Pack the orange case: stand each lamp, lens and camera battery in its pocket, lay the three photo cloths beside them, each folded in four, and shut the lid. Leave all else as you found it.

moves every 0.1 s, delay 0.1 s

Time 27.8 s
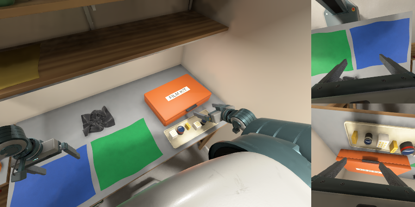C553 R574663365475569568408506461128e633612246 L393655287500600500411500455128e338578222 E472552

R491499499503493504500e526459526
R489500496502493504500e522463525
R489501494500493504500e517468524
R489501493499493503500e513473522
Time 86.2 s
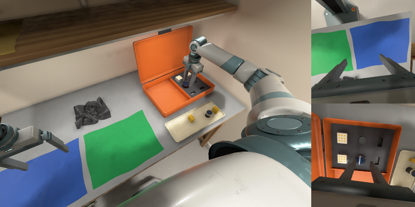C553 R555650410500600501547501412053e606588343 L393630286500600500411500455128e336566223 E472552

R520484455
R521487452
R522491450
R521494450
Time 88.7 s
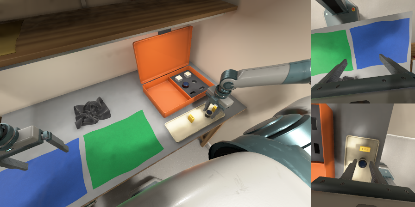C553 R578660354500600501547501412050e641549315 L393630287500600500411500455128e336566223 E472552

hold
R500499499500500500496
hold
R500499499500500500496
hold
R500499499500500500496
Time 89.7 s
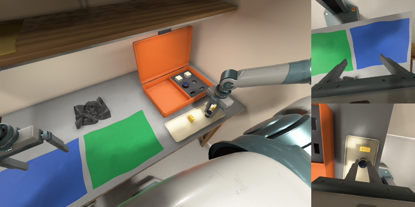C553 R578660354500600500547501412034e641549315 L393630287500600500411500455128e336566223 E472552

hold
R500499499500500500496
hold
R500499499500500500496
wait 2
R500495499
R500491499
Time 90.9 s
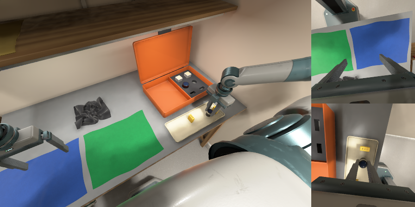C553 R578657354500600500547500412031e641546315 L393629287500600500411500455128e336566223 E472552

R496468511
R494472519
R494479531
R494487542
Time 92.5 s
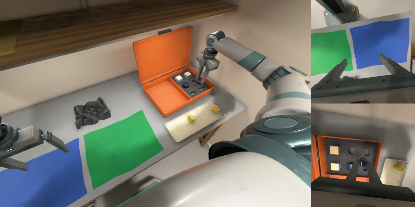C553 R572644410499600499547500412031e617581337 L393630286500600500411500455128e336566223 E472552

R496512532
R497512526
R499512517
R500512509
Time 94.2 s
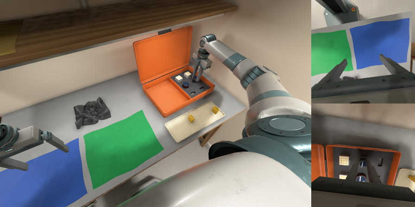C553 R571654425500600501547501412031e603587345 L393630286500600500411500455128e336566223 E472552

R500508499
R500508499
R500507499
R500506499
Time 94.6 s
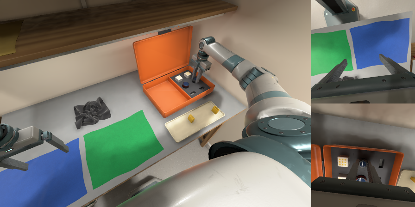C553 R571658425500600501547501412031e603588345 L393630286500600500411500455128e336566223 E472552

R500504499
hold
hold
hold
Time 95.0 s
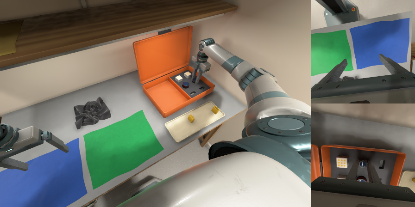C553 R571659425499600501547501412031e602589345 L393630286500600500411500455128e336566223 E472552

R500499499500500500512
hold
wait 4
R500495498
R500491498
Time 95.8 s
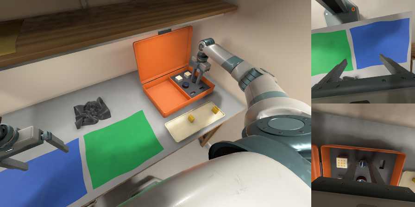C553 R571660425499600501547501412043e602589345 L393630286500600500411500455128e336566223 E472552

R500484498500501500500
R499479496500502500500
R498477490500505500500
R497478483500509500497
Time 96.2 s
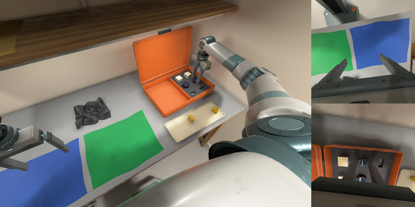C553 R571656425500600501546501411043e603587345 L393630286500600500411500455128e336566223 E472552

R496482475500515500500
R496485468500519500500
R495488464500521501500
R495489462499522501497
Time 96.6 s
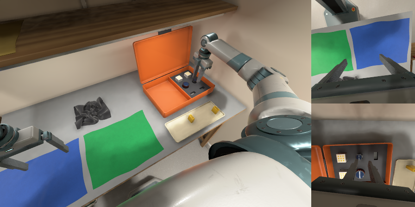C553 R570649418500600501532501405040e609586341 L393630286500600500411500455128e336566223 E472552

R495490462499523501500
R494491462499523501500
R494491462499523500500
R493492461499523500500
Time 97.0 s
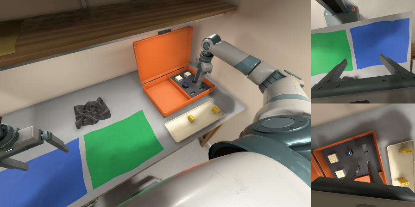C553 R568646406500600502506502400037e618584335 L393630286500600500411500455128e336566223 E472552

R491494459499523501500
R490497458499523501497
R489498456499523501500
R488499456499523500500
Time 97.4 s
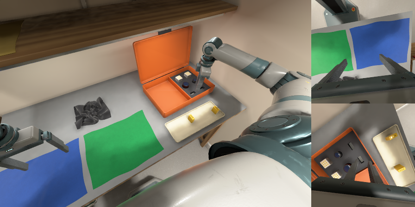C553 R565644392500600502478502402034e624582330 L393630286500600500411500455128e336566223 E472552

R487499456499522501500
R487500457499522501500
R488500457499522501500
R488500456499523500500
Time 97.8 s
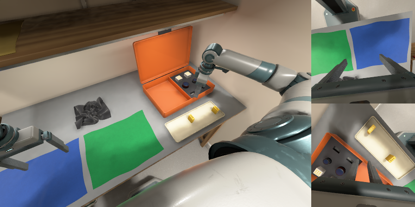C553 R560644378500600502453501412034e629579325 L393630286500600500411500455128e336566223 E472552

R488499456499523500500
R487500456499523501500
R487500456499523501500
R487501457499522501500
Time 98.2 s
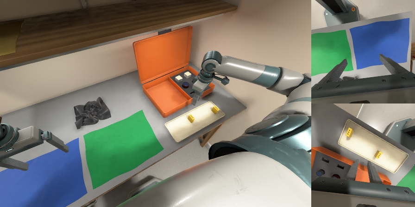C553 R556644363500600502431501428034e631578323 L393630287500600500411500455128e336566223 E472552

R489504461499520500500
R491508467499517500500
R494516477499512500500
R496521485499508500500
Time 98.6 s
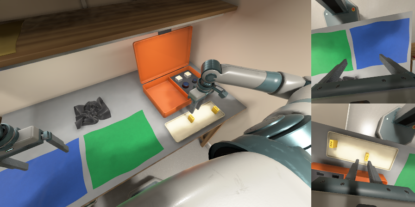C553 R552645351500600501417501445034e632580321 L393630287500600500411500455128e336566223 E472552

R498524492
R499524497
R500521498
R500517499
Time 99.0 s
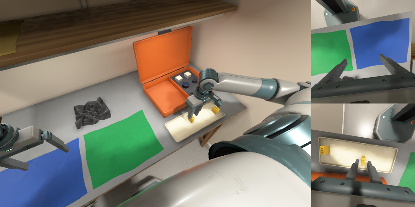C553 R550654346500600500412500453034e631584319 L393630287500600500411500455128e336566223 E472552

R500511499
R500507499
hold
R500501499
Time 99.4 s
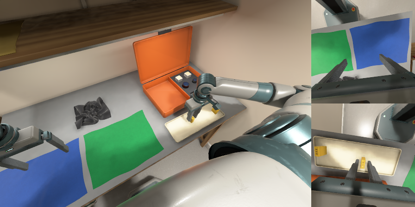C553 R550659346500600500412500453034e631587318 L393630287500600500411500455128e336566223 E472552

hold
hold
hold
R500499499500500500496
hold
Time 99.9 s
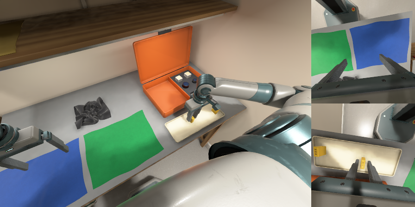C553 R550659346500600500412500453034e631587318 L393630287500600500411500455128e336566223 E472552

R500499499500500500496
hold
R501499499500500500496
hold
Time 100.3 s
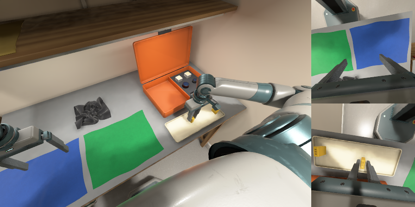C553 R550659346500600500412500453026e630587318 L393630287500600500411500455128e336566223 E472552

R500499499500500500496
R500499499
R500499499500500500496
hold
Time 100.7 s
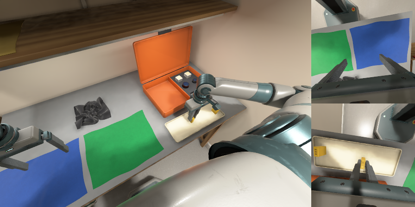C553 R550659346500600500412500453018e630587318 L393630287500600500411500455128e336566223 E472552

R500499499501500500496
hold
R500499499500500500496
hold
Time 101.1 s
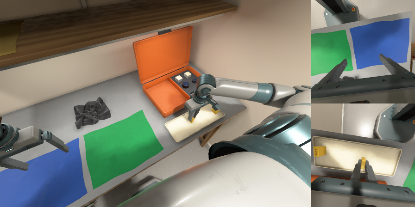C553 R550659346500600501412500453015e631587318 L393630287500600500411500455128e336566223 E472552

hold
hold
R500496499
R500492499
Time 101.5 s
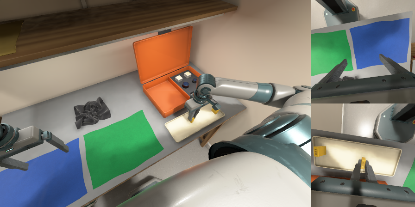C553 R550659346500600500412500453015e630587318 L393630287500600500411500455128e336566223 E472552

R500485499
R500479499
R500473501
R499469503
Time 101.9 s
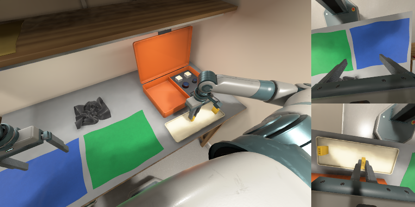C553 R550654346500600500412500453015e631585319 L393630287500600500411500455128e336566223 E472552

R498469507500498500500
R497471511500495500500
R499478515500491500500
R501485518500487500500
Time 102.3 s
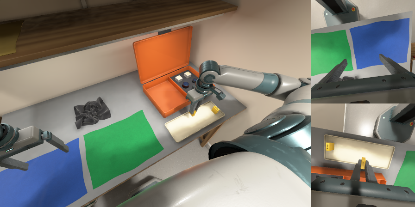C553 R550644349500600500413500450015e630582322 L393630287500600500411500455128e336566223 E472552

R503492520500483500500
R505495520501481500500
R506498521501479500500
R506498521501478500500
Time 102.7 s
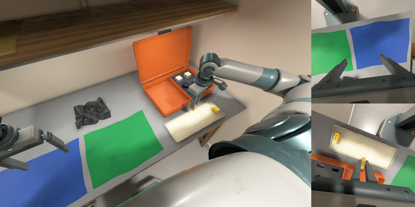C553 R551641356500600500425500434015e629580324 L393630287500600500411500455128e336566223 E472552

R506499521501478500500
R506499521501478500500
R506499521501478500500
R506499521500478500500
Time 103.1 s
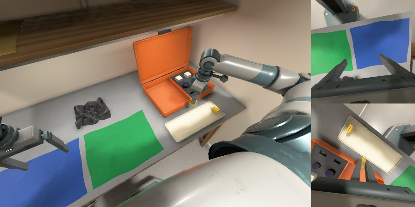C553 R553641364500600501446500416015e629579325 L393630287500600500411500455128e336566223 E472552

R506499521500479500500
R506498521501479500500
R506499521501478500500
R506499521501478500500
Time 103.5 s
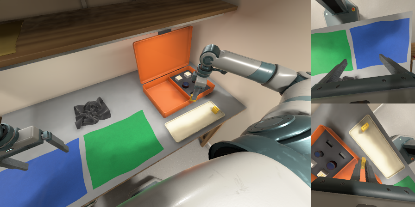C553 R555641371499600500469500405015e628579326 L393630286500600500411500455128e336566223 E472552

R506499521501478500500
R506499521501478499500
R506498521501478499500
R506498521501478500500
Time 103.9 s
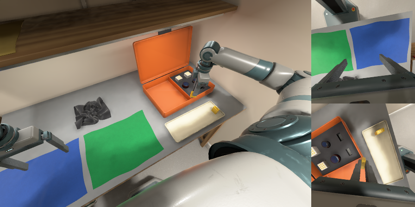C553 R557641378499600500492500400015e626579328 L393630286500600500411500455128e336566223 E472552

R506499521501478500500
R506500521500479500500
R506503522501479500500
R506506522501479500500
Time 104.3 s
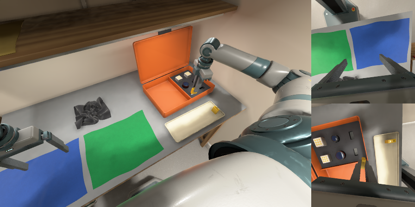C553 R559641386499600500518500402015e624580330 L393630286500600500411500455128e336566223 E472552

R507510522501480500500
R507512520501482499500
R506514517501485499500
R504514513501488500500
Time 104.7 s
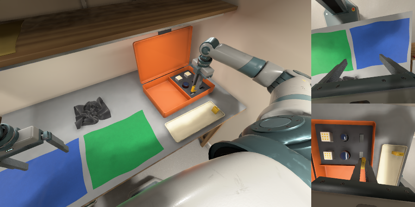C553 R562645394499600500543501410015e622582332 L393630286500600500411500455128e336566223 E472552

R502513508501492500500
R501512504
R501509501
R500506500
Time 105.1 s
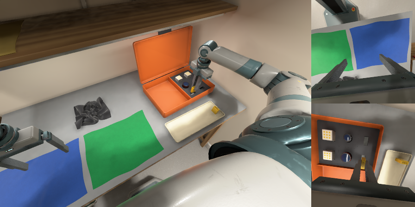C553 R563650397499600501552501414015e620584333 L393630286500600500411500455128e336566223 E472552

R500502499500500500500
hold
hold
R500500499
R500501499
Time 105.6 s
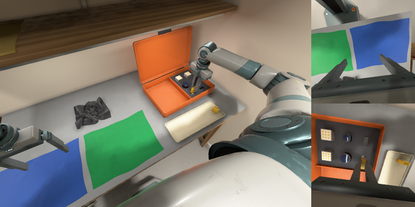C553 R563651398500600501552501414015e620585333 L393630286500600500411500455128e336566223 E472552

R501503499
R501504500
R501505500
R501507499
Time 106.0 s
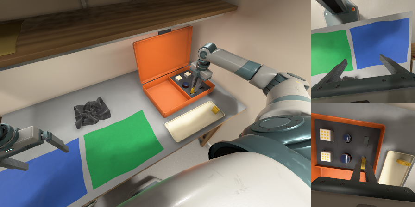C553 R563653398499600501552501414015e620585333 L393630286500600500411500455128e336566223 E472552

R501508499
R501509499
R500508499
R500508499
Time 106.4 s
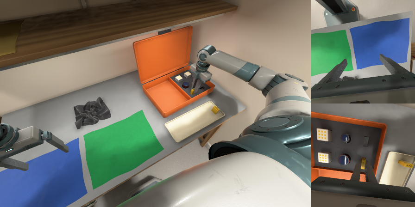C553 R563656398499600501552501414015e619586332 L393630286500600500411500455128e336566223 E472552

R500506499
R500504499
hold
hold
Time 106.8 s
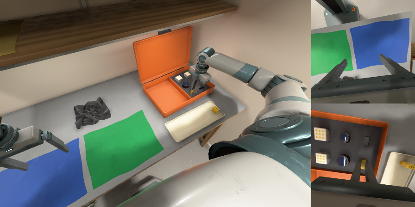C553 R563659398499600501552501414015e619587332 L393630286500600500411500455128e336566223 E472552

hold
R500499499500500500512
hold
hold
hold
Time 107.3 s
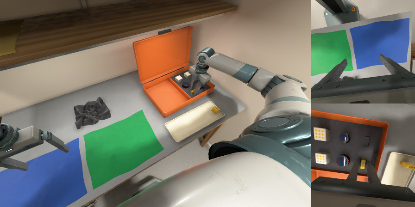C553 R563659398499600501552501414027e619587332 L393630286500600500411500455128e336566223 E472552

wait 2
R500496499
R500492499
R500485498
R501480498500501500500
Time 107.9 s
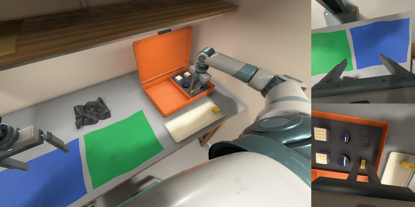C553 R563658398499600501552501414027e619587332 L393630286500600500411500455128e336566223 E472552

R502477498500505500500
R502478497500509500503
R503483495500513500500
R504487494500517500500
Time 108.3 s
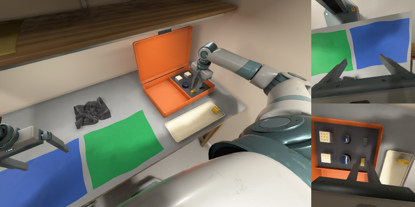C553 R564651398500600501547501412030e620584333 L393630286500600500411500455128e336566223 E472552

R505490494500520500500
R506491494500521500500
R506491493499522500500
R505491493499523500504
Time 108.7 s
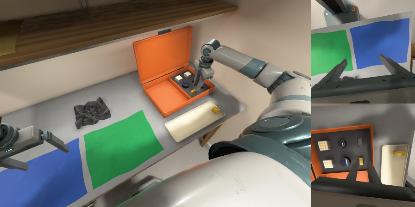C553 R565647396500600501527501404030e622582331 L393630286500600500411500455128e336566223 E472552

R506492492500523500500
R507492491500522500500
R509494488500522500500
R511495484500522501500
